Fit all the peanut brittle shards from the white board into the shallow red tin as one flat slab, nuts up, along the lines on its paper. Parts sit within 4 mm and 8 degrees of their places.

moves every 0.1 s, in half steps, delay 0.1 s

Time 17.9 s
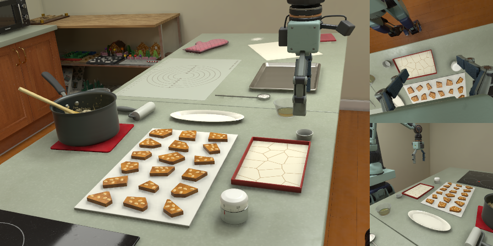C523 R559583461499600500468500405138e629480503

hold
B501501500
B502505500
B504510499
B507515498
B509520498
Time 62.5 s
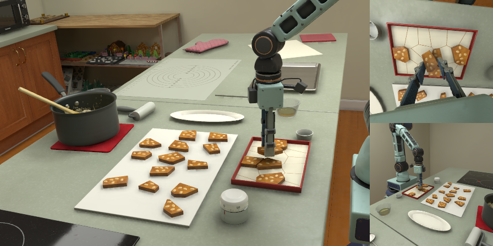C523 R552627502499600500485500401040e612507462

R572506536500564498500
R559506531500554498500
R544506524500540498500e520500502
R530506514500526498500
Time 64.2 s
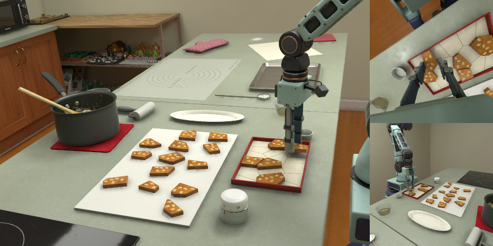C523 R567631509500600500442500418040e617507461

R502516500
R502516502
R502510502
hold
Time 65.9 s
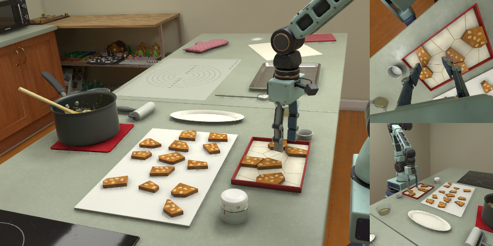C523 R556627508500600500431500427067e612507462

R389486483500540500500
R386490480498540500500
R388492480500540502500
R388494480500542502500
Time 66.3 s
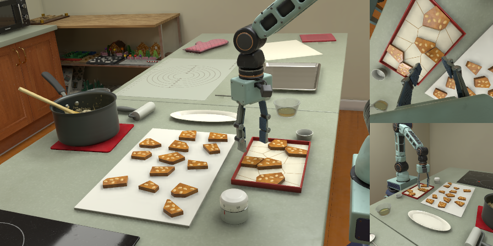C523 R532625503500600500413501451067e596508465

R387496482500542502500
R389500483500540502500
R401502483500536502500
R417506485500530502500
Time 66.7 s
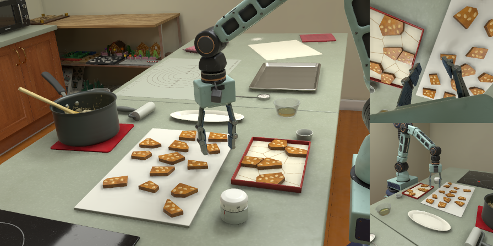C523 R511624500501600500403501476067e582511467

R440508492502522502500
R460510496500514502500
R482508498500508502500
R496506501
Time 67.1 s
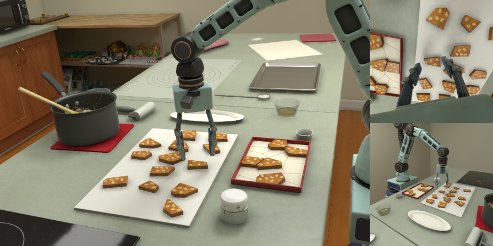C523 R499626498501600500400501491067e570516467

hold
hold
hold
R500500500
hold
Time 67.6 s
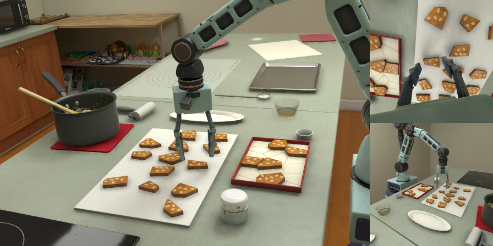C523 R499627498500600500400500491067e570516467

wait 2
R500518500
R500532500
R500532500
R500520500
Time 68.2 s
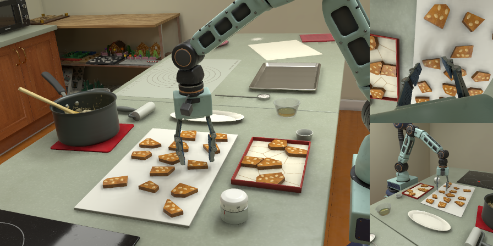C523 R499632498500600500400500491067e568517467

R500512500
R500506500
hold
hold
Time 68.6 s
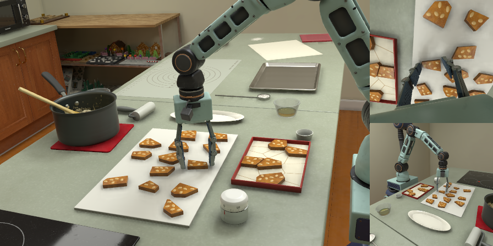C523 R499633498500600500400500491067e567517467

R500500500502498502484
hold
R500498500500500500500
hold
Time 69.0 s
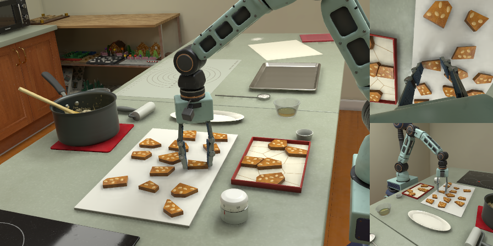C523 R499633498499600501400499491055e568517467

R500498500
R500484500500500500495
R502470498
R517470487500506500500
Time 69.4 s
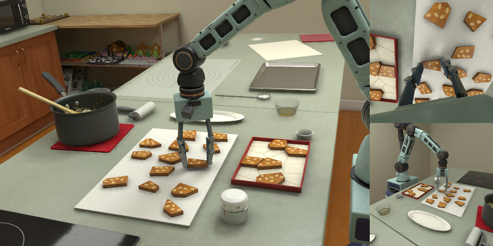C523 R499631498499600500400499491055e568517467

R536478473500510500500
R556484459500516500500
R570488449500520498500
R575496446498520498500
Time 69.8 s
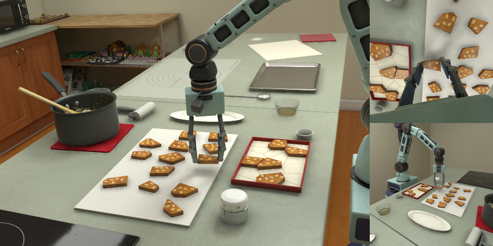C523 R508627491499600501400499500055e578512464

R575502446498520498500
R568506451498520498500
R558508457500516500500
R541510470498512500500
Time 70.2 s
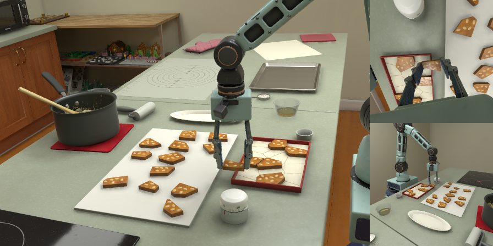C523 R525627479499600501401499516055e596508461

R526512481498508498500
R512512490
R503508496
R500504500
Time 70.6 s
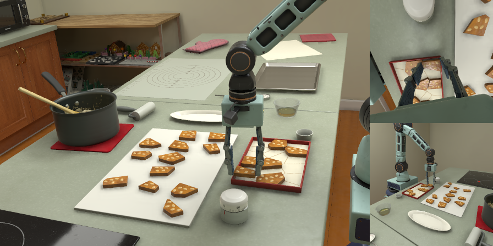C523 R528630476500600500402500520055e598507461

hold
hold
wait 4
R500500500502502500500
R500504500
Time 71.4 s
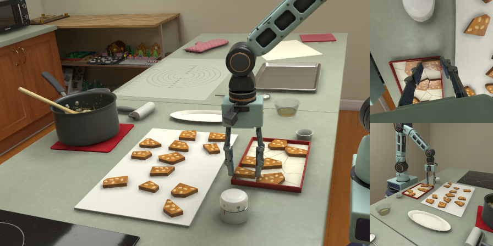C523 R528630476500600500402500520055e597507461

R500508500
R498512500
R500510500
hold
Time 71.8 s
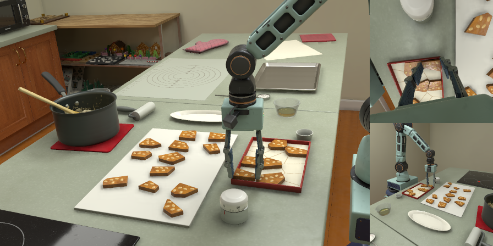C523 R528632476500600501402500521055e596508461

R500502500
hold
hold
hold
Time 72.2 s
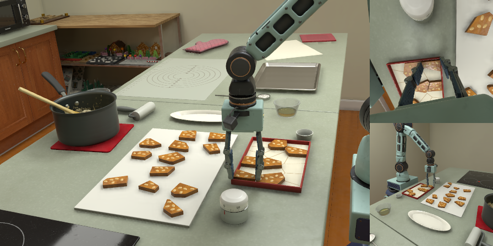C523 R528632476500600501402499521055e596508461

R500498500500500502510
R500498500500500502508
hold
hold
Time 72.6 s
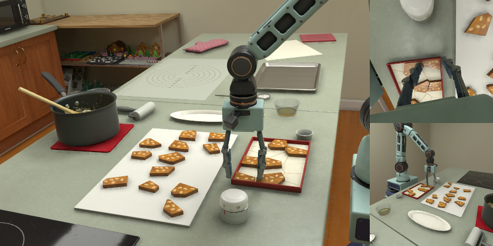C523 R528632476499600500402499521063e596508461

R500494500
R500480500
R485474501500500500513
R458476503500496498500
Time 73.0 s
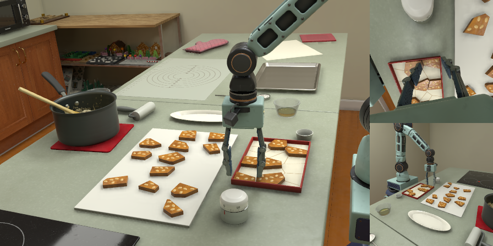C523 R528629476499600501402499521063e598507461

R427482505500494498500
R400488510500492500500
R387490511500490500500
R383492512500490500500
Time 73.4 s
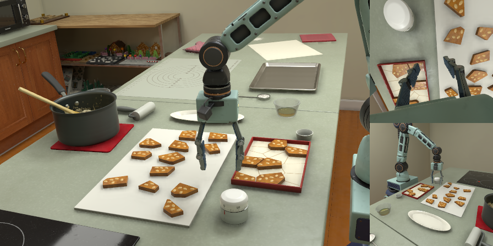C523 R510625478500600501401500516076e587510461

R383492512500490502500
R383494512500490502500
R385498511500492502500
R381500510500492502500
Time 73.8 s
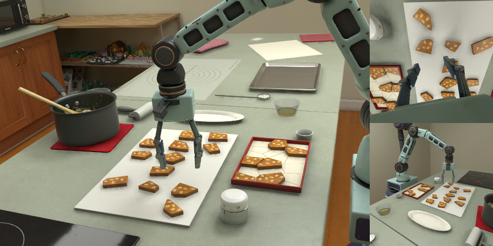C523 R482624480500600500400500508076e561521462

R381500512502490502500
R381502512502490502500
R389504511499490504500
R402506510499492504500
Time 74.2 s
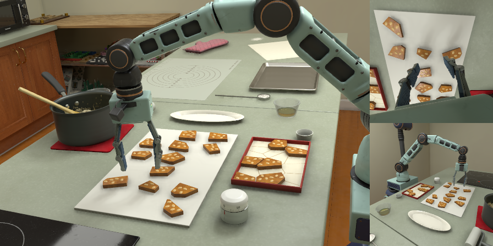C523 R459624482501600501400501501076e545533464

R425508507502494502500
R446510505502496502500
R469508504
R487506503
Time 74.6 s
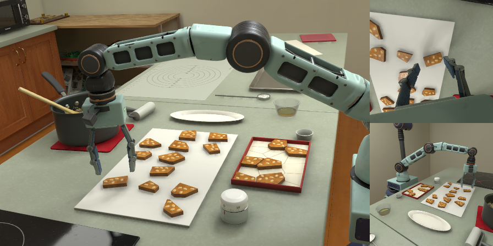C523 R444626484500600501400500497076e530553468

R496504499
hold
hold
hold
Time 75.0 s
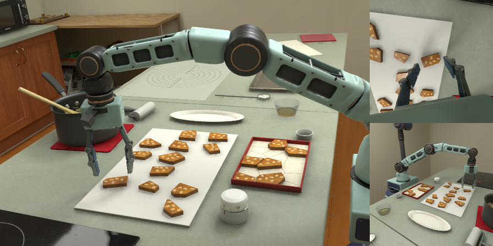C523 R444627484500600501400500497076e530553468

hold
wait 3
R500518500500498500500
R502536500
R502534500498500500500
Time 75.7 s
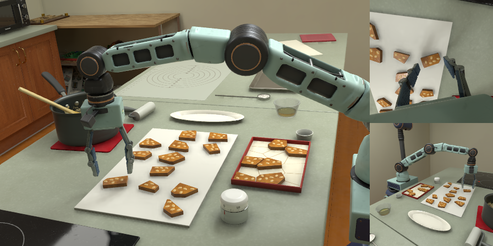C523 R444629484499600501400499496076e530553468

R500522500
R500512502
R498506500500500500484
hold
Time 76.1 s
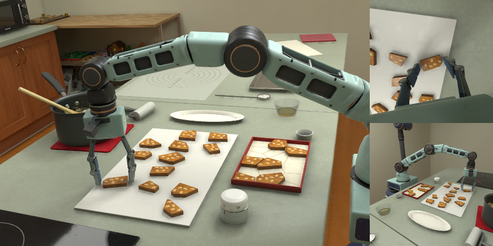C523 R444634484500600500400500496076e530554468

hold
hold
hold
hold
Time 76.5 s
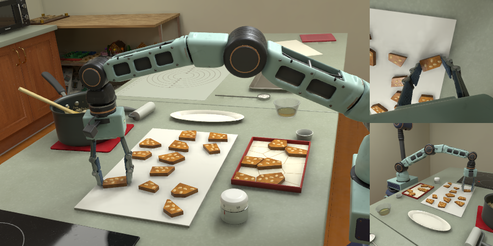C523 R444634484500600500400500496064e530554468

R500500500500500500495
Re499500485
Re497504477
Re497506477
Re496506479
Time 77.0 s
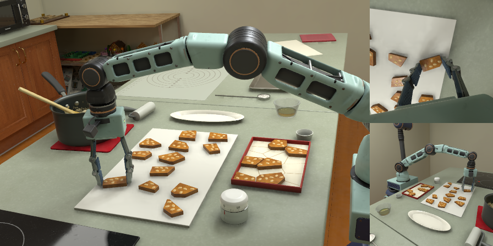C523 R444634484500600500400500496064e529555464

R500496502
R500482500e500500490
R506470501500496500500
R523474499500480500500
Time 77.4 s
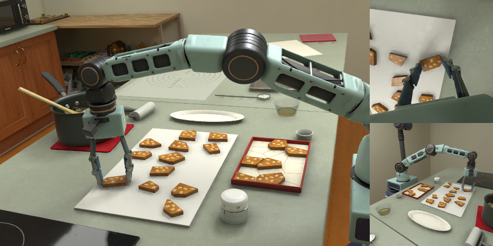C523 R444632484500600500400500496064e529555462

R545484501500462500500
R567488502500444500500
R584490501502430500500
R590494499500424498500
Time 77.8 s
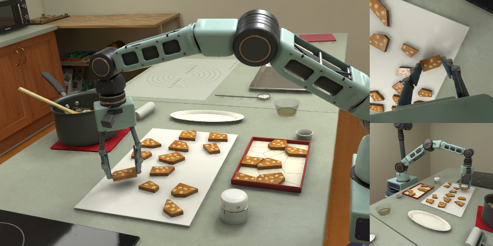C523 R455628484499600500407499463064e541538460

R590496499500424498500
R589498502500424498500
R592496501500422498500
R592496501500422498500
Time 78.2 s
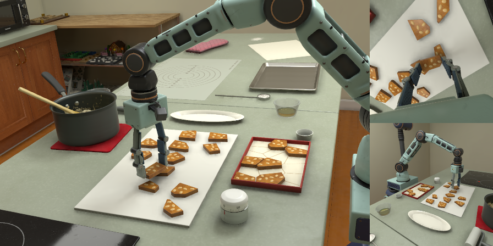C523 R475627484498600500443499418064e556524461

R590498501500424498500
R587498502500426498500
R590498501501424496500
R590500501501424496500
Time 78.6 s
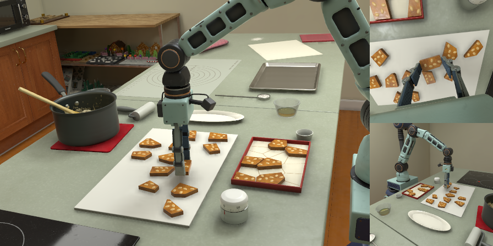C523 R494627485498600500497500400064e572515464

R588500500500424498500
R590502501500422498500
R588502500500424498500
R590502501500422498500
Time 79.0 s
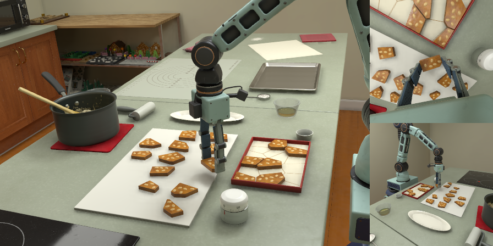C523 R511627485499600501546501411064e584510464

R587502502500424498500
R588504500498424498500
R586504500500426498500
R580506500500434498500
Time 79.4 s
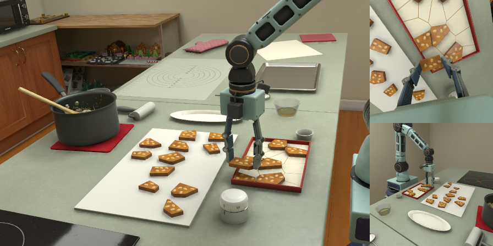C523 R534628485499600500591501458064e604507462

R565506501500444498500
R545508501500458498500
R529508500500474498500
R514508501500488498500
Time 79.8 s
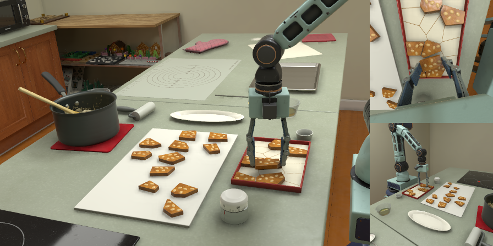C523 R546629485499600500600501492064e612507460

R504506501
hold
hold
hold
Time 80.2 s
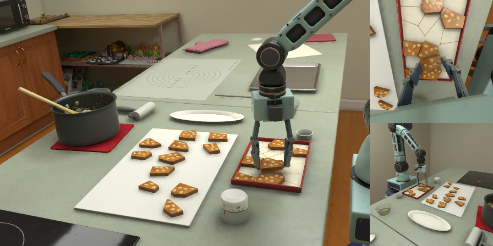C523 R547630485500600501600500498064e612507460

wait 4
R500502500
R500504500
R500510500
R498514500
R498516500
